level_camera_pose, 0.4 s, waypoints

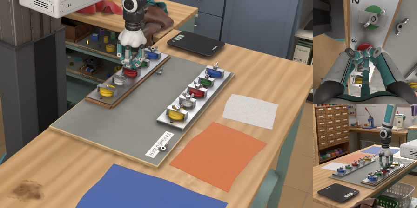R -34 928 1763, 0 100 0, 30 0 -95, 12, tips 0 -11 145, 11 -8 146, 12 11 147, -6 13 147, -11 -4 145. Camera 997, 4 53 85, 100 -7 0
R492732691500600500530500405012t500500500i500500500m500500500r500500500l500500500

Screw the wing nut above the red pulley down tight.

R492732690500600500508500400001t500511493i489519489m484486488r509480486l514501492
